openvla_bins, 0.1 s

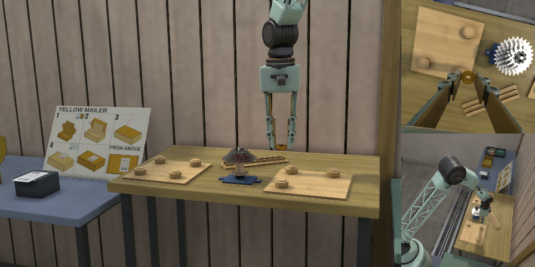R 262 21 1478, 5 98 22, -96 -1 29, 38. Base. Camera 463, -4 -98 -21

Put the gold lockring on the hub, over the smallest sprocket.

117 126 124 126 115 125 40 128 128 128
